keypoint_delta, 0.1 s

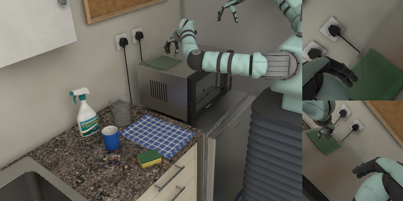R 371 389 1491, 0 100 0, -77 0 64, 81, tips 13 -10 103, 18 89 104, 3 90 105. L 76 556 1511, -7 99 7, 71 10 -70, 36, tips 13 -15 104, 18 -64 105, 3 -64 105. Camera 871, -4 49 87, 100 7 0

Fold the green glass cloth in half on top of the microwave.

R500500500500500500500500500 L501518499t500500500i500500500
